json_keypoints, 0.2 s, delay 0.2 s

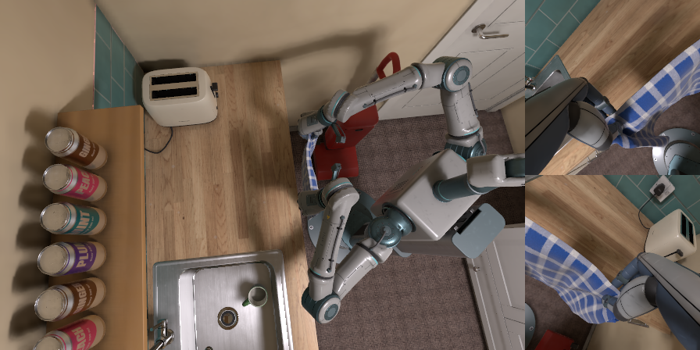R 463 135 379, -15 -18 -97, 65 72 -24, 0, tips 17 42 122, 20 59 122, 1 51 124, -13 48 120, -27 50 106. L 295 287 377, -22 -26 -94, -62 -71 34, 0, tips 18 -39 120, 22 -53 121, 4 -47 123, -13 -48 119, -28 -50 106. Camera 313 505 1358, 16 -15 -98, -68 -74 0
{"right": {"points": [481.7, 157.1, 495.3, 456.7, 128.0, 381.1, 469.8, 142.4, 376.3], "thumb": [17.2, 41.7, 121.5], "index": [19.8, 58.6, 121.9], "middle": [1.5, 50.6, 124.3], "ring": [-12.9, 47.5, 119.7], "little": [-27.4, 50.1, 106.1]}, "left": {"points": [321.2, 318.7, 489.7, 288.6, 280.3, 380.4, 301.0, 294.4, 373.5], "thumb": [18.2, -39.5, 119.6], "index": [21.7, -53.1, 120.6], "middle": [4.2, -46.9, 123.1], "ring": [-12.6, -47.8, 119.4], "little": [-28.1, -50.1, 105.9]}}

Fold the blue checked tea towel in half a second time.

{"right": {"points": [481.9, 157.2, 495.2, 456.8, 128.0, 381.1, 469.9, 142.4, 376.3], "thumb": [20.1, 71.7, 103.3], "index": [19.8, 41.4, 115.9], "middle": [5.5, 37.7, 117.4], "ring": [-12.9, 47.8, 119.7], "little": [-27.6, 50.3, 106.6]}, "left": {"points": [321.3, 318.8, 489.7, 288.7, 280.4, 380.3, 301.1, 294.6, 373.5], "thumb": [19.4, -65.4, 105.5], "index": [19.6, -36.6, 113.6], "middle": [5.0, -37.4, 117.9], "little": [-27.6, -51.0, 106.8]}}
